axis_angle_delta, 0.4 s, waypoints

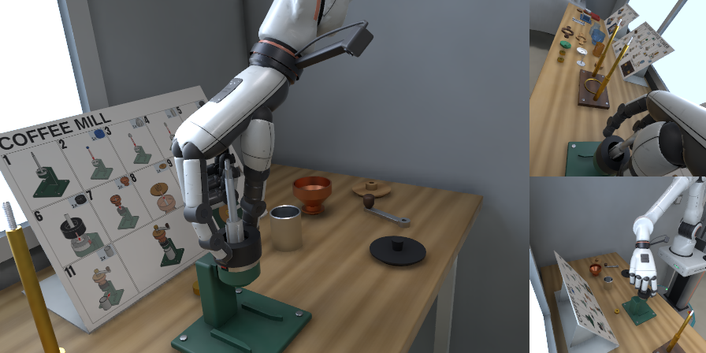R 560 258 930, -7 4 -100, 44 90 0, 16, tips -7 42 177, 47 95 177, 9 63 100, -14 58 89, -31 58 79. Base. Camera 230 577 1168, 62 -70 -35, -77 -64 -8

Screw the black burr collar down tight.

position: 0.0 0.1 0.0; rotation: -0.07 -1.00 0.04 0.1; gripper: 1.3; thumb: 1.6 0.2 0.0; index: -1.2 0.0 -0.1; middle: 0.0 0.0 0.0; ring: 0.0 0.0 0.0; little: 0.1 0.0 0.0
base: 0.0 0.0 0.0
